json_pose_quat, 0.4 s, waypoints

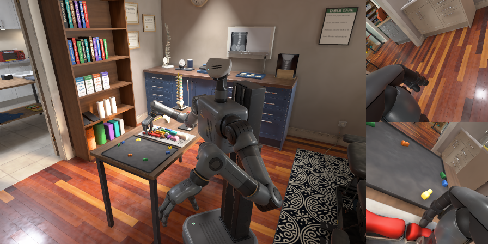R 348 -657 33, 2 2 -100, 92 38 3, 6, tips 16 30 123, 25 60 125, 6 45 63, -14 43 56. L 422 454 259, 0 0 -100, -100 0 0, 96, tips 17 13 122, 29 -106 123, 6 -107 125, -18 -107 121. Base. Camera 586 1006 833, -28 -87 -39, -95 31 -1
{"right": {"position": [0.348, -0.657, 0.033], "rotation": [0.003, 0.555, 0.832, 0.017], "gripper": 0.006, "thumb": [0.016, 0.030, 0.123], "index": [0.025, 0.060, 0.125], "middle": [0.006, 0.045, 0.063], "ring": [-0.014, 0.043, 0.056]}, "left": {"position": [0.422, 0.454, 0.259], "rotation": [0.000, -0.708, 0.706, 0.000], "gripper": 0.096, "thumb": [0.017, 0.013, 0.122], "index": [0.029, -0.106, 0.123], "middle": [0.006, -0.107, 0.125], "ring": [-0.018, -0.107, 0.121]}, "base": [0.000, 0.000, 0.000]}

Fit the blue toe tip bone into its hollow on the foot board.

{"right": {"position": [0.348, -0.656, 0.045], "gripper": 0.014, "thumb": [0.017, 0.024, 0.123], "index": [0.026, 0.067, 0.125], "middle": [0.006, 0.043, 0.072], "ring": [-0.013, 0.039, 0.064]}, "left": {"position": [0.422, 0.455, 0.259]}}
